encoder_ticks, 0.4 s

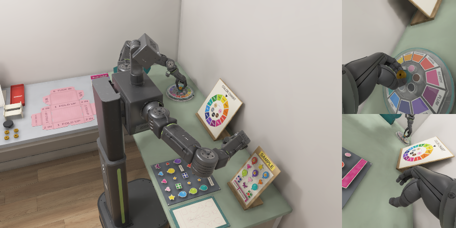R joints 91 85 -104 110 117 -54 -58, 418 -324 117, 0 0 -100, 35 94 0, 45, tips 12 11 105, 20 68 105, 5 68 105, -8 34 55, -18 33 50. L joints 89 71 -114 88 112 -32 -35, 525 376 45, -1 2 -100, -80 60 2, 18, tips 14 -25 104, 20 -56 105, 6 -55 105, -8 -35 48, -18 -34 43. Torso joints 730. Base. Camera -395 -1153 1265, 38 67 -64, 89 -45 5
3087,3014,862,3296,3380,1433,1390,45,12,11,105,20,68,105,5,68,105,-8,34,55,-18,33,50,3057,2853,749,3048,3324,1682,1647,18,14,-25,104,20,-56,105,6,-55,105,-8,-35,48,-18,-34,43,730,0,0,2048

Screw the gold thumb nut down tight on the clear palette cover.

3088,3014,861,3296,3381,1433,1389,44,12,10,105,20,69,105,5,68,105,-8,35,55,-18,33,50,2937,2709,917,2743,3568,1263,956,2,14,-48,95,18,-42,101,5,-41,100,-8,-35,48,-18,-34,43,730,0,0,2048
